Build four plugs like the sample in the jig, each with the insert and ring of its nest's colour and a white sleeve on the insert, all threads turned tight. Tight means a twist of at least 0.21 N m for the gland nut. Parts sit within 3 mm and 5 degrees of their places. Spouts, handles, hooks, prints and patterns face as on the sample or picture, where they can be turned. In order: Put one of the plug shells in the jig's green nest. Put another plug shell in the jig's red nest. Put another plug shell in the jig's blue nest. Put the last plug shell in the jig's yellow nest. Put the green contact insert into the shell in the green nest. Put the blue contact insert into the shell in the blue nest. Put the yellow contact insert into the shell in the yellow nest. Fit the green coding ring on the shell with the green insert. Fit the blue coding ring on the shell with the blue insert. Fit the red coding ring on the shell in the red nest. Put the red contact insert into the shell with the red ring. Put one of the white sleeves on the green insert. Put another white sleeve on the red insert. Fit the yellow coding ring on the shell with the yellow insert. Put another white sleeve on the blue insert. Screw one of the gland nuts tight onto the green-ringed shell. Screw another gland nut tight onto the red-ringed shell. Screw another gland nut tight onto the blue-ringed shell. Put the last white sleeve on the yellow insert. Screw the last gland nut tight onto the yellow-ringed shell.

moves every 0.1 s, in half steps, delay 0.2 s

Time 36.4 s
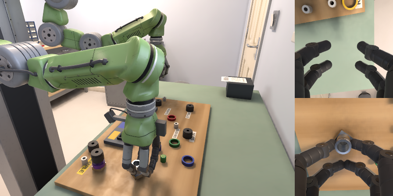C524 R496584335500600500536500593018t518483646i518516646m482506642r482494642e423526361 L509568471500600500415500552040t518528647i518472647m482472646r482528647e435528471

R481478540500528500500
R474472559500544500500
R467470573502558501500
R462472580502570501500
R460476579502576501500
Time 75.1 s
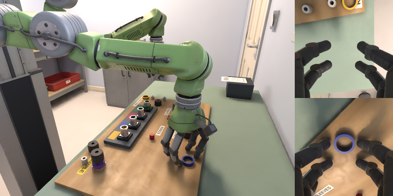C524 R524588351500600500412500452040t518473647i518528647m482528647r482472647e449509364 L509568471500600500415500552040t518528647i518472647m482472646r482528647e435528471

Rt500502499i500496498m500499499r500501499
Rt500504497i500491496m500497498r500502498
Rt500508495i500485494m500494496r500506496
Rt500510496i500484495m500491496r500509496
R496498500t500511496i500484495m500492497r500508497
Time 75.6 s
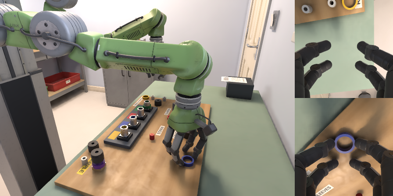C524 R524588351500600499412500452029t518480647i518524647m482517646r482482646e449509365 L509568471500600500415500552040t518528647i518472647m482472646r482528647e435528471

R492490505502506501500t500510497
R487482512502516501500r500502500
R476472525500524500500e471532515
R461468541498532499500
R446464559500538500500
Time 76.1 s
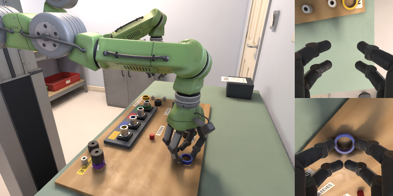C524 R523587352499600500410500457027t518480647i518523647m482508642r482491642e448510365 L509568471500600500415500552040t518528647i518472647m482472646r482528647e435528471

R435458572500542500500
R429458576500544500500
R429460578501546503500
R429462578501544503500
R429466576501544503500
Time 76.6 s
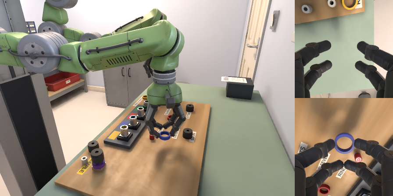C524 R509577368501600499400501491027t518480647i518523647m482507642r482492642e431522374 L509568472500600500415500552040t518528647i518472647m482472646r482528647e435528471

R437474568501540503500
R444482558501534503500
R458490544501526503500
R470496529501518503500
R484498515499510502500
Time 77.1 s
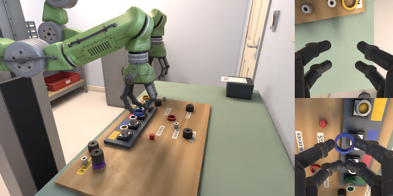C524 R492569387501600500404501528027t518480647i518523647m482507642r482492642e417526381 L509568471500600500415500552040t518528647i518472647m482472646r482528647e435528471

hold
hold
R498498499502500501500
hold
R496502499
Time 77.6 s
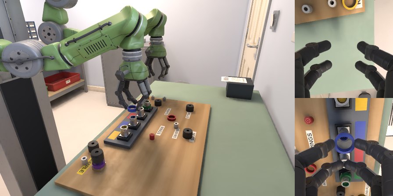C524 R488569391500600500407500536027t518480647i518523647m482507642r482492642e414527382 L509568471500600500415500552040t518528647i518472647m482472646r482528647e435528471

R497514497
R500524496
R499524497
R498520499
R498514499
